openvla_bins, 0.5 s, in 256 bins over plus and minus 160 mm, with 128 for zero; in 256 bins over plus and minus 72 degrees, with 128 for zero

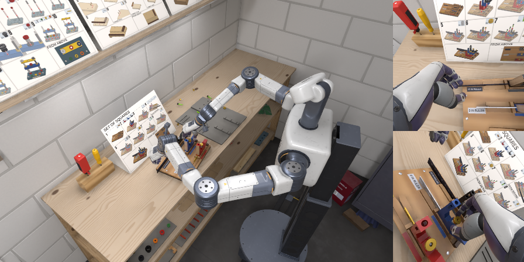R -40 53 1611, 1 71 70, -100 2 -1, 12, tips 15 27 124, 15 66 125, 7 43 71, -10 40 63, -21 39 57. L -178 130 1452, 27 42 87, 96 -10 -25, 18, tips 15 -31 124, 21 -64 125, 4 -63 125, -12 -64 122, -27 -66 110. Base. Camera 1253, -1 -72 -70

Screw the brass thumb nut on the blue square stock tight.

128 128 128 128 112 112 16 128 132 128 128 124 128 128 128 130 128 128 130 127 128 130 128 128 128 128 128 128 49 128 128 128 128 128 128 128 128 128 128 128 128 128 128 128 128 128 128
